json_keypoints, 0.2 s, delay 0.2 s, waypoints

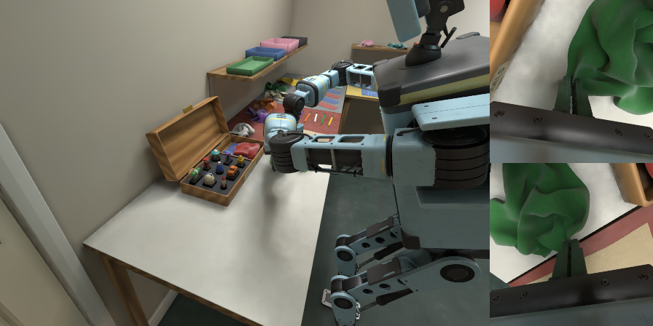R 442 -257 829, 0 1 -100, 93 -36 0, 2. L 459 -121 793, 0 0 -100, -90 -44 0, 5. Base. Camera 267 738 1374, 30 -78 -55, -93 -38 3
{"right": {"points": [442.0, -257.6, 948.9, 431.3, -252.9, 829.0, 452.1, -260.9, 828.9]}, "left": {"points": [458.9, -121.5, 913.2, 447.4, -126.5, 793.2, 470.1, -115.4, 793.2]}, "base": [0.0, 0.0, 0.000]}

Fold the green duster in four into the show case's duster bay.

{"right": {"points": [442.5, -257.7, 948.6, 432.8, -253.4, 828.7, 451.5, -260.5, 828.6]}, "left": {"points": [460.0, -119.2, 915.2, 447.9, -125.3, 795.2, 471.8, -113.4, 795.2]}, "base": [0.0, -0.1, 0.000]}
